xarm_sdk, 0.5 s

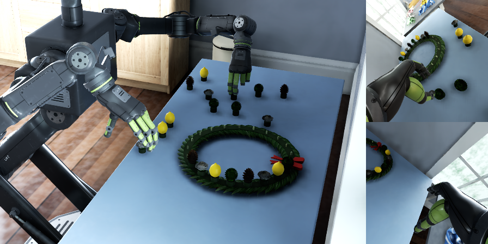R 382 -411 1076, 0 0 -100, 100 0 0, 96, tips 15 -12 123, 21 106 124, 4 106 125, -13 107 122, -28 104 102. L 474 289 895, 0 -2 -100, -14 99 -2, 42, tips 15 -18 124, 24 -75 125, 7 -75 125, -10 -40 66, -22 -39 59. Base. Camera 847 -1455 1775, -26 83 -50, 95 31 2
right.set_servo_cartesian([381.8, -410.9, 1075.7, -179.8, 0.0, 90.0])
right.set_gripper_position(850)
right.move_thumb(15.0, -12.0, 123.1)
right.move_index(21.1, 105.7, 124.2)
right.move_middle(4.0, 106.3, 125.3)
right.move_ring(-12.5, 106.7, 121.6)
right.move_little(-28.1, 104.4, 102.2)
left.set_servo_cartesian([473.8, 288.9, 895.2, -178.9, -0.1, -172.0])
left.set_gripper_position(371)
left.move_thumb(15.1, -18.1, 123.9)
left.move_index(23.7, -75.4, 124.9)
left.move_middle(6.6, -74.6, 124.9)
left.move_ring(-9.6, -40.3, 65.8)
left.move_little(-21.7, -38.7, 59.2)
base.move(0.0, 0.0, 0.0)

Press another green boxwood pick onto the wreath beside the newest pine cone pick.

left.set_servo_cartesian([482.9, 306.1, 874.5, -179.5, 0.3, -171.0])
left.set_gripper_position(372)
left.move_thumb(14.4, -17.4, 124.0)
left.move_middle(6.6, -74.8, 124.7)
left.move_ring(-9.7, -40.4, 65.7)
left.move_little(-21.4, -38.7, 59.1)
base.move(0.2, -0.1, 0.0)
